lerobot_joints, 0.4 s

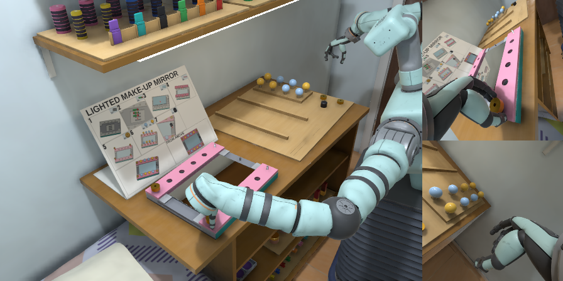R joints 62 136 -45 123 120 -48 41, 467 -425 138, 0 1 -100, 100 -9 0, 34, tips 15 6 105, 18 73 105, 4 32 88. L joints 17 88 19 66 150 -107 -33, 476 581 50, 0 0 -100, -64 77 0, 35, tips 13 -15 104, 17 -63 105, 3 -63 105. Torso joints 96. Base. Camera 84 1130 754, 47 -68 -56, -84 -54 -5
{"right_j1.pos": 61.9, "right_j2.pos": 136.0, "right_j3.pos": -44.9, "right_j4.pos": 123.3, "right_j5.pos": 120.2, "right_j6.pos": -48.0, "right_j7.pos": 40.8, "right_grip.pos": 42, "right_thumb_x.pos": 14.9, "right_thumb_y.pos": 5.9, "right_thumb_z.pos": 104.5, "right_index_x.pos": 17.6, "right_index_y.pos": 73.0, "right_index_z.pos": 105.3, "right_middle_x.pos": 4.4, "right_middle_y.pos": 31.7, "right_middle_z.pos": 88.4, "left_j1.pos": 17.0, "left_j2.pos": 87.6, "left_j3.pos": 18.5, "left_j4.pos": 66.2, "left_j5.pos": 149.5, "left_j6.pos": -107.4, "left_j7.pos": -33.1, "left_grip.pos": 44, "left_thumb_x.pos": 12.8, "left_thumb_y.pos": -15.0, "left_thumb_z.pos": 104.5, "left_index_x.pos": 17.3, "left_index_y.pos": -63.1, "left_index_z.pos": 105.1, "left_middle_x.pos": 3.1, "left_middle_y.pos": -62.9, "left_middle_z.pos": 105.1, "t1.pos": 95.6, "forward.pos": 0.0, "left.pos": 0.0, "turn_left.pos": 0.0}

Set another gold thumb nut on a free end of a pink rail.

{"right_j1.pos": 61.9, "right_j2.pos": 136.0, "right_j3.pos": -44.9, "right_j4.pos": 123.3, "right_j5.pos": 120.2, "right_j6.pos": -48.0, "right_j7.pos": 40.8, "right_grip.pos": 42, "right_thumb_x.pos": 15.0, "right_thumb_y.pos": 6.0, "right_thumb_z.pos": 104.5, "right_index_x.pos": 17.4, "right_index_y.pos": 72.2, "right_index_z.pos": 105.4, "right_middle_x.pos": 4.6, "right_middle_y.pos": 31.4, "right_middle_z.pos": 88.5, "left_j1.pos": 18.1, "left_j2.pos": 90.5, "left_j3.pos": 18.3, "left_j4.pos": 64.9, "left_j5.pos": 152.8, "left_j6.pos": -109.8, "left_j7.pos": -31.2, "left_grip.pos": 45, "left_thumb_x.pos": 13.0, "left_thumb_y.pos": -14.1, "left_thumb_z.pos": 104.5, "left_index_x.pos": 17.2, "left_index_y.pos": -63.3, "left_index_z.pos": 105.1, "left_middle_x.pos": 3.1, "left_middle_y.pos": -63.1, "left_middle_z.pos": 105.1, "t1.pos": 95.6, "forward.pos": 0.0, "left.pos": 0.2, "turn_left.pos": 0.0}
